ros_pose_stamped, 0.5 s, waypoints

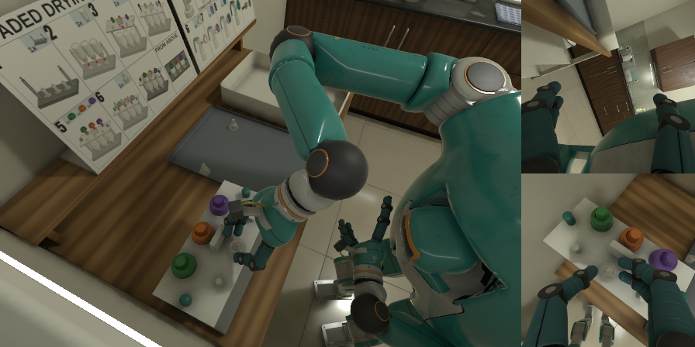R 483 -38 190, 53 5 -84, 18 -98 5, 28, tips 0 -23 145, 12 21 146, -12 23 146. L 159 -140 45, -31 -94 -12, -40 1 92, 126, tips 0 75 145, 12 -74 147, -12 -74 147. Base. Camera 472 116 630, -8 -56 -82, -100 8 4
right_pose: {position: {x: 0.4834, y: -0.0376, z: 0.1895}, orientation: {x: -0.956, y: -0.092, z: -0.279, w: 0.000}}
right_gripper: {position: 0.0284}
right_thumb: {thumb_x: 0.0000, thumb_y: -0.0234, thumb_z: 0.1452}
right_index: {index_x: 0.0115, index_y: 0.0215, index_z: 0.1461}
right_middle: {middle_x: -0.0115, middle_y: 0.0228, middle_z: 0.1463}
left_pose: {position: {x: 0.1589, y: -0.1398, z: 0.0451}, orientation: {x: 0.703, y: -0.259, z: 0.024, w: 0.662}}
left_gripper: {position: 0.1261}
left_thumb: {thumb_x: 0.0000, thumb_y: 0.0751, thumb_z: 0.1454}
left_index: {index_x: 0.0115, index_y: -0.0741, index_z: 0.1465}
left_middle: {middle_x: -0.0115, middle_y: -0.0741, middle_z: 0.1465}
base: {forward: 0.0000, left: 0.0000, turn_left: 0.000}

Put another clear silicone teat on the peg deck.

right_pose: {position: {x: 0.5379, y: -0.1137, z: 0.2173}, orientation: {x: -0.943, y: -0.186, z: -0.272, w: 0.034}}
right_gripper: {position: 0.0334}
right_thumb: {thumb_x: 0.0000, thumb_y: -0.0251, thumb_z: 0.1451}
right_index: {index_x: 0.0115, index_y: 0.0248, index_z: 0.1467}
right_middle: {middle_x: -0.0115, middle_y: 0.0249, middle_z: 0.1463}
